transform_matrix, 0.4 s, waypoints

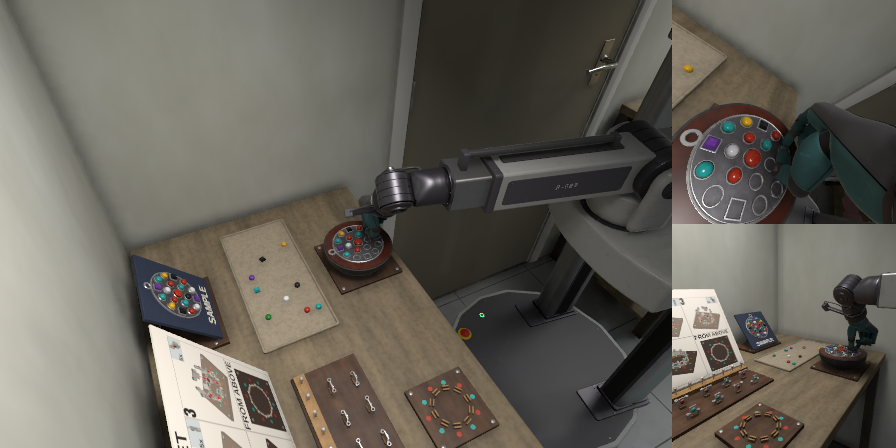R 586 -166 61, 0 5 -100, -9 -99 -5, 0, tips 17 36 104, 19 58 104, 7 34 77, -8 30 70, -18 31 63. Base. Camera 882 548 828, -21 -69 -69, -96 29 0
matrix: 0.996 -0.093 0.002 0.586 -0.093 -0.994 0.050 -0.166 -0.003 -0.049 -0.999 0.061; gripper: 0.000; thumb: 0.017 0.036 0.104; index: 0.019 0.058 0.104; middle: 0.007 0.034 0.077; ring: -0.008 0.030 0.070; little: -0.018 0.031 0.063
base: 0.000 0.000 0.000

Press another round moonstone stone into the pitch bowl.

matrix: 0.996 -0.093 0.003 0.585 -0.093 -0.994 0.050 -0.165 -0.001 -0.050 -0.999 0.047; thumb: 0.017 0.038 0.103; index: 0.019 0.055 0.103; middle: 0.006 0.034 0.077; ring: -0.009 0.030 0.069; little: -0.017 0.031 0.063
